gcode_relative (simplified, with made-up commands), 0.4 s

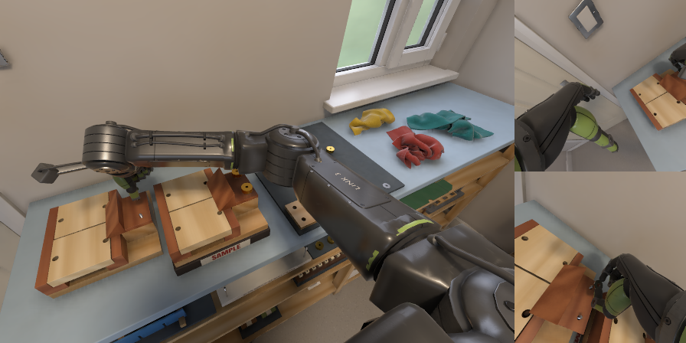R 566 54 95, 0 -1 -100, 100 -1 0, 6, tips 18 31 107, 18 61 108, 6 44 67, -10 41 60, -22 40 54. L 479 331 317, 0 -1 -100, -100 0 0, 96, tips 15 12 123, 21 -106 124, 4 -106 125, -13 -107 122, -28 -104 102. Base. Camera 97 -35 518, 65 -33 -69, -45 -89 0

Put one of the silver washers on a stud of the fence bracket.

T1 G91 G1 X1.0 Y0.3 Z-9.9 A-0.6 B0.6 C0.0 S0.0
